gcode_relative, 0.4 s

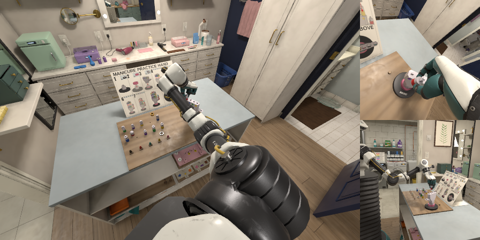R 458 -578 187, 1 0 -100, -2 -100 0, 6, tips 15 32 124, 17 61 125, 7 45 63, -10 43 56, -22 41 51. Base. Head -48 46. Camera 56 -65 677, 45 -51 -73, -74 -67 1

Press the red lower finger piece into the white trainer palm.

G91 G1 X-71.4 Y-34.3 Z-6.4 A0.0 B0.1 C-4.6 S0.0
